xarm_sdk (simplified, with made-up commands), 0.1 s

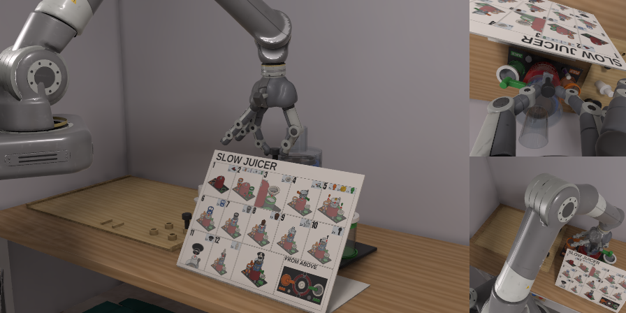R 615 78 277, 4 4 -100, -67 74 0, 24, tips 0 -24 177, 30 125 157, 0 23 179, -30 121 161. Base. Camera 63 -1300 595, 30 93 -22, 95 -31 -2
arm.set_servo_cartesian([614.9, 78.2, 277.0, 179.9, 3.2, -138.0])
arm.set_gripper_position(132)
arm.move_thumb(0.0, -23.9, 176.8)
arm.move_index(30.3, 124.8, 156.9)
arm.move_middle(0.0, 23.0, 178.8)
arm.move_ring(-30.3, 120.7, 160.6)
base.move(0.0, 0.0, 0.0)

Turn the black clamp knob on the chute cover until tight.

arm.set_servo_cartesian([613.9, 78.5, 276.8, 179.9, 3.1, -141.8])
arm.set_gripper_position(38)
arm.move_thumb(0.0, -10.2, 170.2)
arm.move_index(30.3, 121.2, 160.0)
arm.move_middle(0.0, -2.7, 167.3)
arm.move_ring(-30.3, 121.1, 159.7)
base.move(-0.1, 0.0, 0.0)
